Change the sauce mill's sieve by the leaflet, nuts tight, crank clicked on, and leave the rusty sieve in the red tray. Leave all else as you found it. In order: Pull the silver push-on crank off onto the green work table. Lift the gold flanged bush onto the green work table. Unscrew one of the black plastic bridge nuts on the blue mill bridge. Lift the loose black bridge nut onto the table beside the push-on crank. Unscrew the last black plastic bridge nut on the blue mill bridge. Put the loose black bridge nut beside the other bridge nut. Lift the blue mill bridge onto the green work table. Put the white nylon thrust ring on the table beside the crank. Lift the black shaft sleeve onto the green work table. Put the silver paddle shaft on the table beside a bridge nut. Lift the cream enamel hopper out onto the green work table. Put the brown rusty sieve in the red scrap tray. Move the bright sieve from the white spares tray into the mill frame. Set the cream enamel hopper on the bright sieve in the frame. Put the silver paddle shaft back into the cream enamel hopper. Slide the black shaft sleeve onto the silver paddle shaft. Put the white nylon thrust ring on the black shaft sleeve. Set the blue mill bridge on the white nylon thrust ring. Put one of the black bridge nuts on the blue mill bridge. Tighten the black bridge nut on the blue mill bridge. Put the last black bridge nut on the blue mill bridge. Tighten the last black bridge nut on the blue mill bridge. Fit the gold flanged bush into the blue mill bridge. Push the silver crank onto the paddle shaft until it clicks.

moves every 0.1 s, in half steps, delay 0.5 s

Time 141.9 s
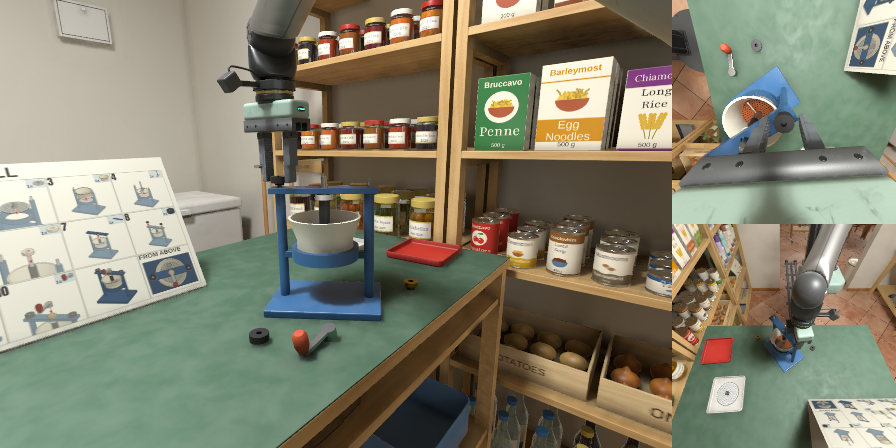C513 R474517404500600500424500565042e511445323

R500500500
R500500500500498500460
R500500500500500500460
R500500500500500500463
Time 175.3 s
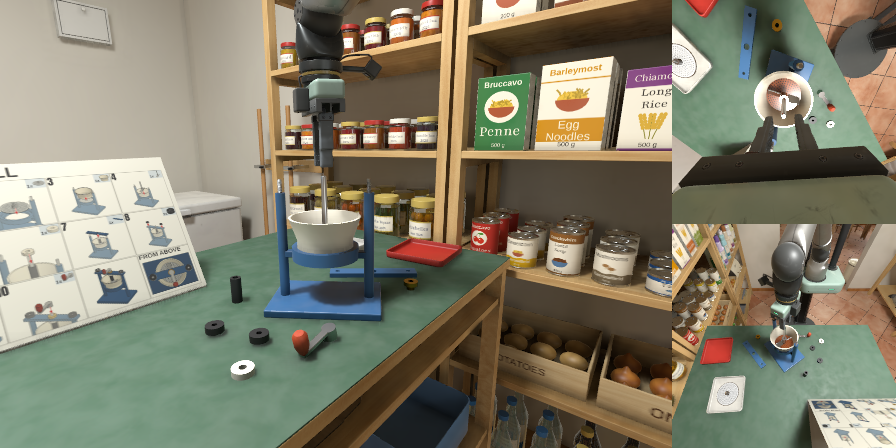C513 R493511402500600500528500404030e535434323

R500522500
R500510500
hold
R500500500
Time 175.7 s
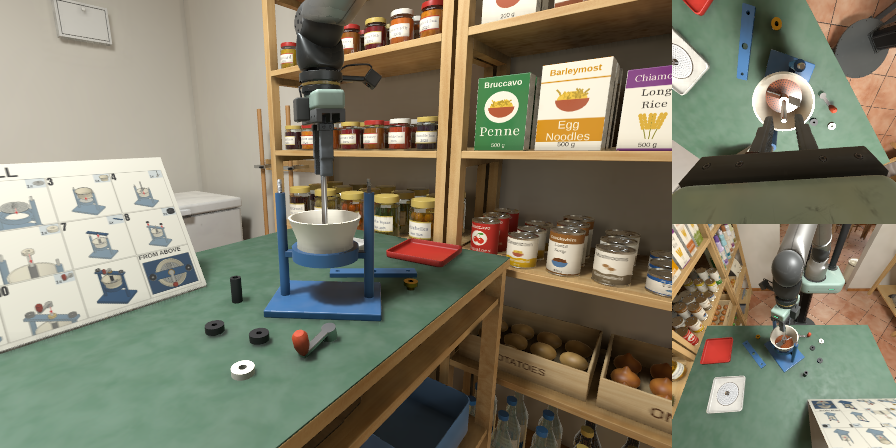C513 R493516402500600500527500404030e534435325

R500500500500500500470
hold
hold
hold
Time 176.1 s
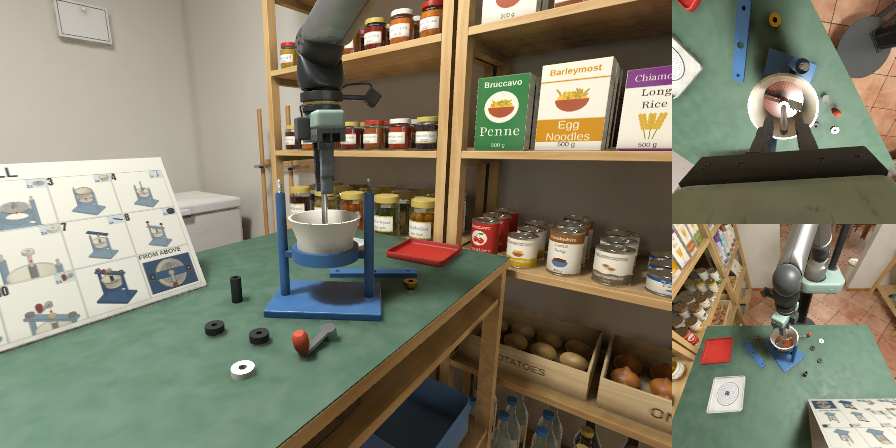C513 R493522402500600500527500404030e534436326

hold
hold
R500486500
R500470500
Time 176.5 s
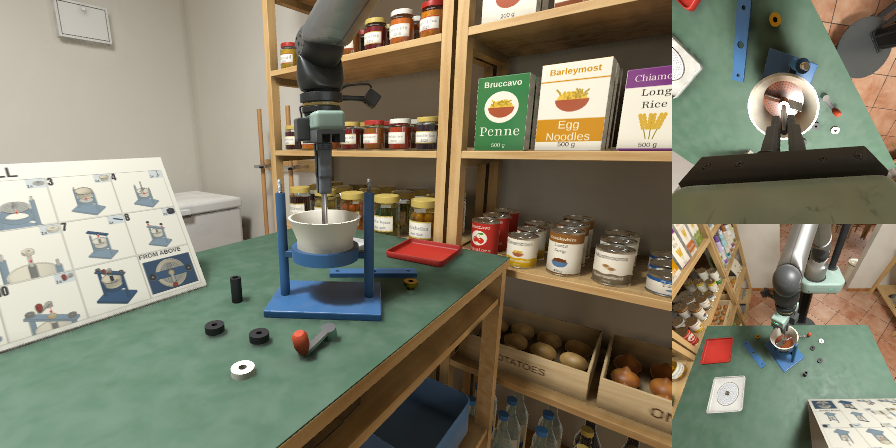C513 R493522402500600500527500404009e534436326

R500448500
R501432498
R502434497
R502444492
R502452476
R494454458500498500500
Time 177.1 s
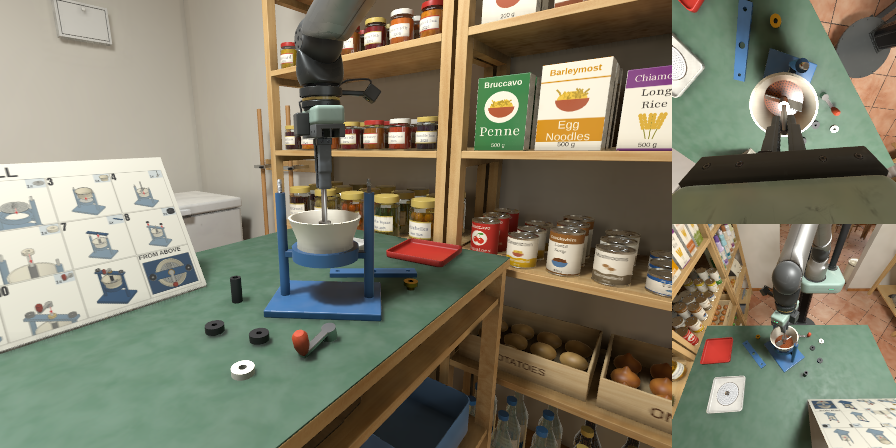C513 R493518402500600500527500404009e534435325

R471472446
R444496445500498500500
R425520453
R417534460500498500500
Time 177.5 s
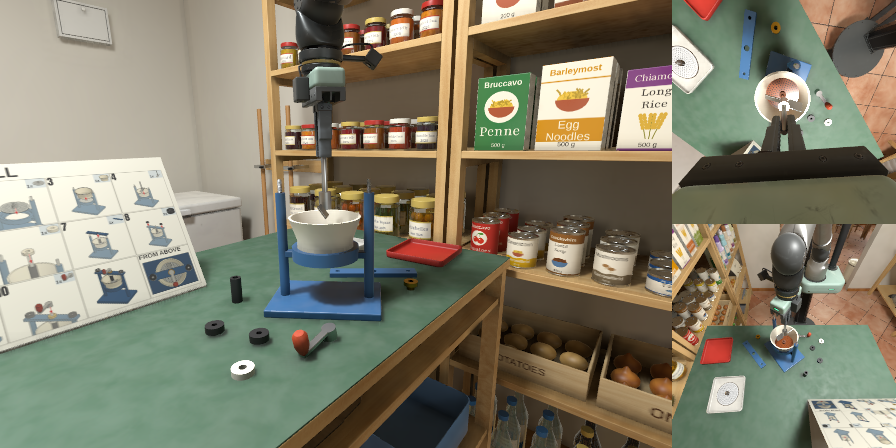C513 R494504400500600500527500404009e536431320

R415546468
R416552473500498500500
R417556480500496500500
R418560486
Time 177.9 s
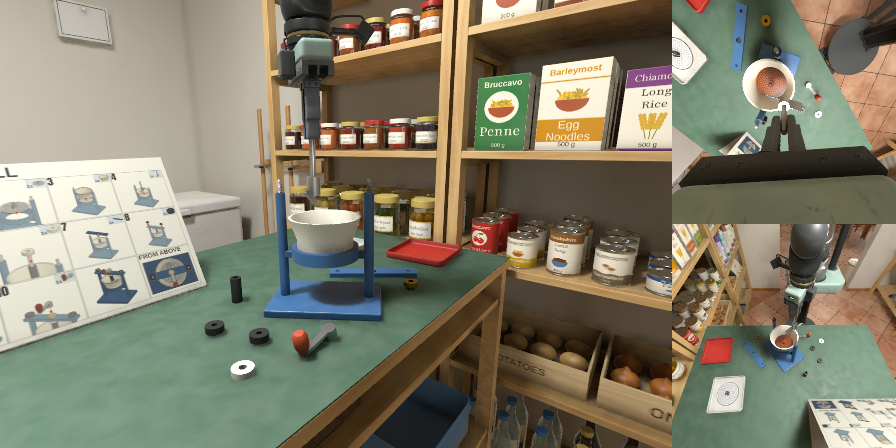C513 R487500390500600500529500404009e535428314

R420564491499498502500
R422566495499498502500
R426570501500498500500
R430572506
